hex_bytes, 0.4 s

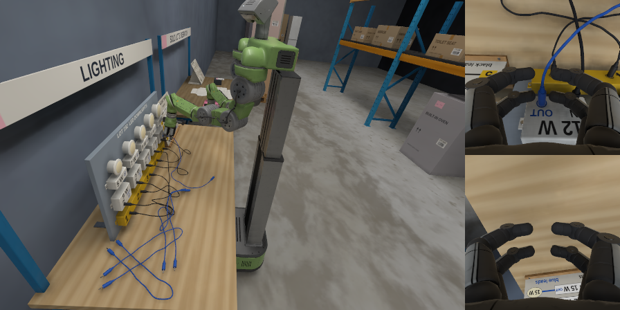R -106 718 1601, 0 100 0, -17 0 -99, 22, tips 18 -19 131, 18 19 131, -18 19 131, -18 -20 131. L -346 710 1268, -14 99 0, 1 0 -100, 19, tips 18 18 131, 18 -17 131, -18 -17 131, -18 17 130. Base. Camera 1636, 5 54 84, 100 -10 0

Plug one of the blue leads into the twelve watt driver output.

800800800800800800D2A800800800800800800800800800800800800B408076EA7EC81A722DA3800800800800800800800800800800800800800800800
